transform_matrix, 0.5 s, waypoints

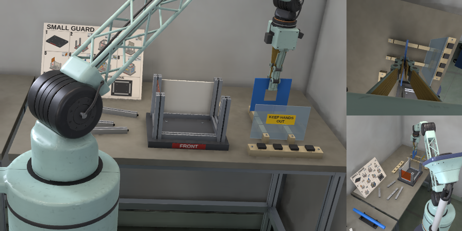R 643 -734 172, 0 -1 -100, -100 -6 0, 3. Base. Camera -1125 -116 888, 89 -12 -44, -9 -99 9
matrix: 0.059 -0.998 0.005 0.643 -0.998 -0.059 -0.011 -0.734 0.011 -0.004 -1.000 0.172; gripper: 0.003
base: 0.000 0.000 0.000

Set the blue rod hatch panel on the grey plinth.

matrix: 0.578 -0.816 0.003 0.600 -0.816 -0.578 -0.003 -0.640 0.004 -0.001 -1.000 0.256; gripper: 0.000
